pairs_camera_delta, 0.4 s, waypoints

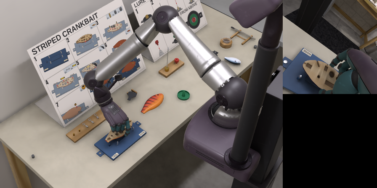R -85 140 1753, 0 69 72, 73 50 -48, 34, tips 15 14 124, 15 81 125, 6 45 63, -10 43 56, -22 42 51. Base. Camera 1408, 1 -70 -71

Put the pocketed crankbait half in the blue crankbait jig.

position x=-1 y=+5 z=+7 rotation rx=-0.3 ry=-0.2 rz=+0.4 grip=-15 thumb thumb_x=+0 thumb_y=+11 thumb_z=-1 index index_x=+1 index_y=-10 index_z=-1 ring ring_x=+0 ring_y=+0 ring_z=+0 little little_x=+1 little_y=+0 little_z=+0
